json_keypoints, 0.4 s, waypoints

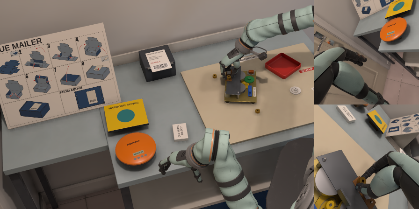R 425 -441 68, -1 -1 -100, 84 55 -1, 3, tips 13 29 104, 13 52 105, 6 37 56. L 392 103 193, 0 0 -100, -100 0 0, 81, tips 13 10 103, 18 -89 104, 3 -89 105. Base. Camera 84 775 1222, 33 -62 -71, -92 -39 -8
{"right": {"points": [425.8, -439.9, 187.7, 415.2, -447.6, 67.9, 434.1, -435.3, 67.5], "thumb": [13.5, 29.2, 103.8], "index": [13.1, 51.9, 105.4], "middle": [5.5, 36.9, 55.5]}, "left": {"points": [391.9, 103.3, 313.3, 341.4, 103.4, 193.4, 442.0, 103.4, 193.2], "thumb": [12.8, 10.3, 103.3], "index": [17.8, -89.0, 104.3], "middle": [3.4, -89.5, 105.3]}, "base": [0.0, 0.0, 0.000]}

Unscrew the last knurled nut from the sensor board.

{"right": {"points": [426.1, -439.8, 187.8, 420.7, -448.0, 67.8, 430.6, -430.6, 67.9], "thumb": [13.7, 37.7, 100.7], "index": [15.1, 38.9, 101.3], "middle": [5.6, 38.0, 52.4]}, "left": {"points": [391.6, 102.3, 313.6, 341.2, 102.4, 193.6, 441.8, 102.3, 193.5]}, "base": [-0.1, -0.1, -0.001]}
